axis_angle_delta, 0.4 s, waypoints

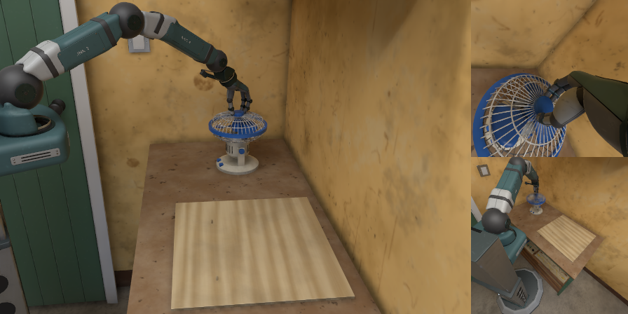R 794 133 229, 0 0 -100, 99 16 -1, 36, tips 15 21 124, 24 73 125, 6 72 125. Base. Camera -33 -1189 777, 47 77 -43, 85 -52 1

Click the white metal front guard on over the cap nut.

position: 0.0 0.0 0.4; rotation: -0.02 -0.98 -0.21 0.3; gripper: 3.8; thumb: 0.0 -0.2 0.0; index: 0.0 0.2 0.0; middle: 0.0 0.2 0.0
base: 0.0 0.0 0.0
